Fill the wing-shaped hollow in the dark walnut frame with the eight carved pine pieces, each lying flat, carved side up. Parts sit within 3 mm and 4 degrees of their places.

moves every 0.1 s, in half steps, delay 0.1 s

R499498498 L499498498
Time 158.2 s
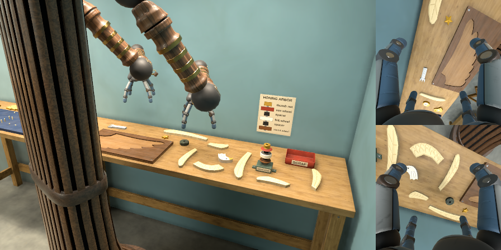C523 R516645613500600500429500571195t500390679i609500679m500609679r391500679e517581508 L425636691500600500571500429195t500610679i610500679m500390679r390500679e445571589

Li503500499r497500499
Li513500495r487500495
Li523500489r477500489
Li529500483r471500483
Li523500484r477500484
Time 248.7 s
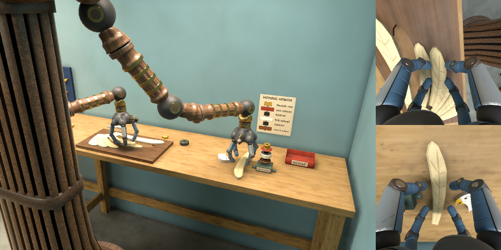C523 R573690588500600500462500592081t500450679i551500679m500551679r449500679e482601541 L410685632507600493521492403052t500536678i536499678m501464678r463500678e319620578

R498528501t500501500m500499500 L498510499
R496516499t500506500i494500500m500494500r506500500 L498508499502500501500
Rt500512500i488500500m500488500r511500500 L496508499506500507500
Rt500512500i488500500m500488500r512500500 L492508502506502509500
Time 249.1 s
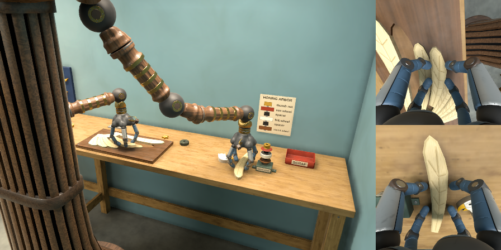C523 R573697588499600500462500593078t500451679i550500679m500549679r450500679e483600542 L411688632506600494521493403052t500536678i536499678m501464678r463500678e319620578

Rt500512500i488500500m500488500r512500500 L487510506506504509500
Rt500502499i497499499m500498499r501500500 L482508511506504507500
Rt500504497i493498496m499495497r503500498 L477504514503506503500
Rt500505496i491497495m499493496r504501497 L474502517502506501500
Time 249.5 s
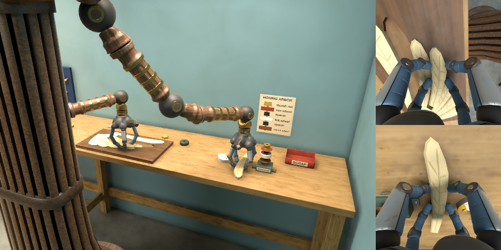C523 R573697588500600500462500593060t500460680i543502680m501540680r461500679e483600542 L408690633500600498519498402052t500536678i536499678m501464678r463500678e320620579

Rm499494497 L474500517502506501500
Rt500505498i492496497 L475498515500506500500
Rr503502499 L479498514500504500500
L486500510
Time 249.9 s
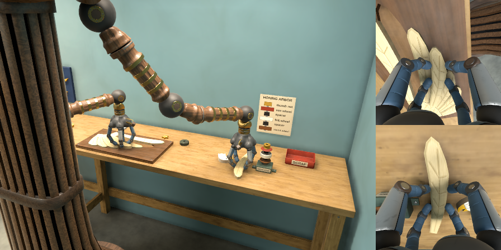C523 R573697588500600500462500593059t500460678i542502678m501538678r461499678e483600542 L403691637499600499515499401052t500536678i536499678m501464678r463500678e318620578

Ri492495498m499496499 L489500507500502500500i494504498m496504498r506496498
L493500504t500498499i497502499m497502499r503498499
L494500502t500501500i501500500m500499500r499500500
Ri492494497m498496498 L494500502
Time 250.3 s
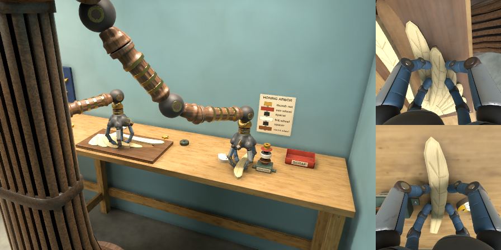C523 R573697588500600500462500593059t500460678i542502679m501539678r461499678e483600542 L401691639499600499513499401053t500536678i536499678m501464678r462501678e317620578

L494500502t500502500i502500500m500498500r498499500
L494500502t500502500i503500500m499498500r498499500
Lt500503500i504500500m499496500r497499500
L496500501t500503499i505500500r496500499
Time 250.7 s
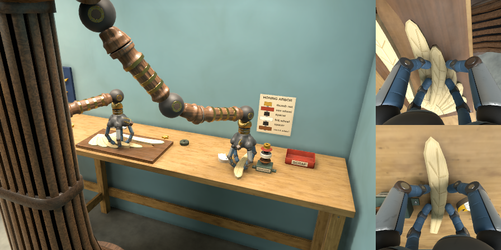C523 R573697588500600500462500593059t500460678i542501678m501539678r461499678e483600542 L400691640499600499513499401058t500539678i538500678m501462678r460500678e317621578

Rm498496499r503503498 Lt500502500i505500501r499500500
Lm500498500
Li504500501
hold
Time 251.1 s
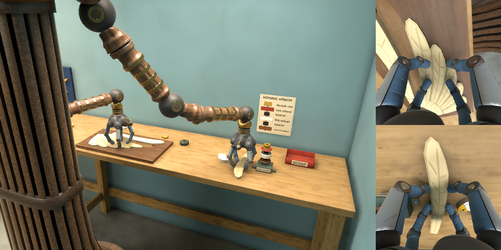C523 R573697588500600500462500593059t500460678i542501678m501539678r461500677e483600542 L400691640499600499513499401063t500542678i541500678m501459678r458500678e317621578

R498492499 L498496499
R498486499 L496490499
R496470499e502500491 L488476509500498500500t500501500r499500500
R490450501 L475458523500492500500m500499501
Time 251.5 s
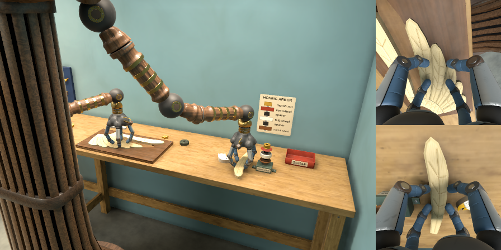C523 R573694588500600500462500593059t500460678i542501678m501539678r461500677e482601541 L400688641499600499514499401064t500542678i544500679m501458678r458500678e317621578

R475436509500494500500 L454452545500486500500m499498501r498500500
R453436517500486500500 L435458567500480500500t500501500
R423450529499476498500m497496499r503504499 L420472581500476500500
R399472540498468499500 L414486587501472502500
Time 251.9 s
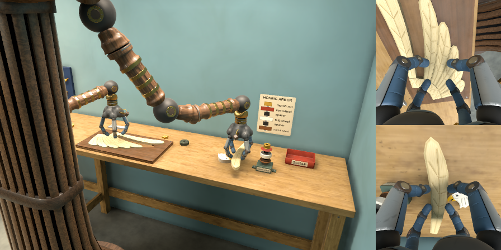C523 R564682592501600500453500588059t500460678i542501678m501539678r461500677e473607538 L387680654500600499528499404066t500543678i544500679m500457679r457500678e316621579

R386488545498466501500 L412496590502472501500
R382496546498464501500 L415498591502472499500
R380500547498462501500 L415498591502472499500
R378502547498462501500 L414498589502472501500
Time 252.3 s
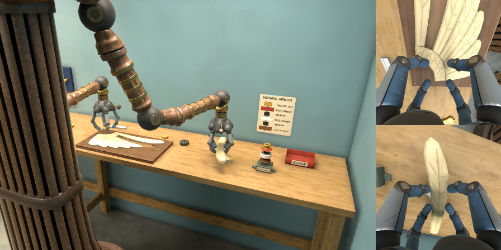C523 R542680601502600499434502575059t500460678i542501678m501539678r461500677e460613537 L371679672500600499545499411067t500543678i544500679m500457679r457500678e316620583

R378500547498464501500 L414498589502472501500e525492541
R378498547498464501500 L414498587502472501500
R380498547498462499500 L426498578502476499500
R382500546498464499500 L435498565502480501500
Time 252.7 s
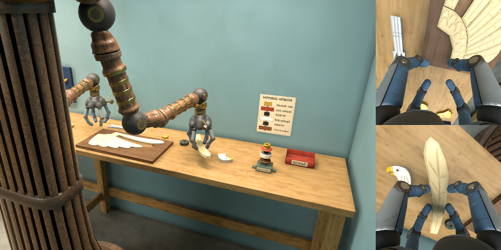C523 R513680613504600498414504550059t500460678i542501678m501539678r461500677e440619537 L350679694501600499564499424067t500543678i544500679m500457679r457500678e321618594

R380500547498464501500 L456498545502486501500
R381498544498464501500 L475498523502492501500
R381498544498464501500 L490498509
R381498544498464501500
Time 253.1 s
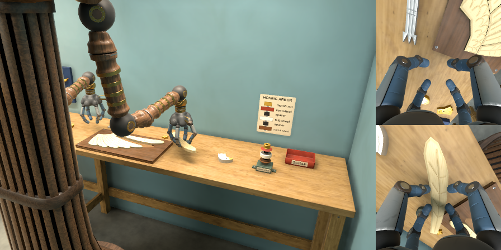C523 R487680623505600497403506525059t500460678i542501678m501539678r461500677e429620536 L344679701500600500570500428067t500543678i544500679m500457679r457500678e323617598

R382498546498464501500 L499498498
R382500546498464501500m496496499r503503500 L499500496500500500500
R384500546498462501500 L499500498
R384498546498464501500
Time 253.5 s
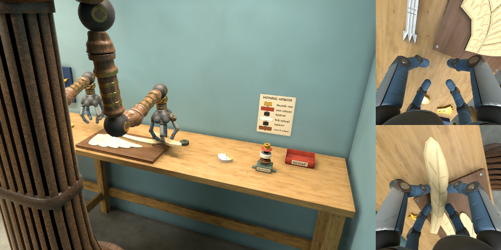C523 R461680633506600497400506496059t500460678i542501678m500539678r460500678e424621537 L344679701500600500570500428067t500543678i544500679m500457679r457500678e323617598

R384498546498464501500
R387498543498464501500e530494527
R402498537498470501500e535494532
R429500527498478501500
